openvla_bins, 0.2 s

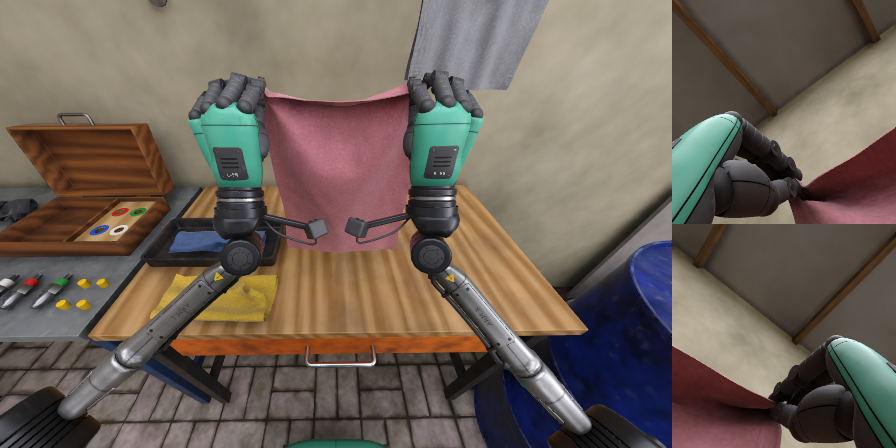R 111 -185 310, -1 -89 46, -1 -46 -89, 0, tips 15 45 124, 22 53 126, 4 49 126, -13 47 121, -28 49 109. L -111 -183 309, 1 -89 46, 0 46 89, 0, tips 17 -44 125, 23 -54 127, 7 -46 125, -13 -47 122, -28 -49 110. Base. Head 0 34. Camera 1311, 0 -75 -66

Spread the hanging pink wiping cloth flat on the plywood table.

127 123 135 123 128 128 0 128 128 128 128 128 128 128 128 128 128 128 128 128 128 128 127 123 134 123 128 128 0 128 128 128 128 128 128 128 128 128 128 128 128 128 128 128 128 128 128 128 128
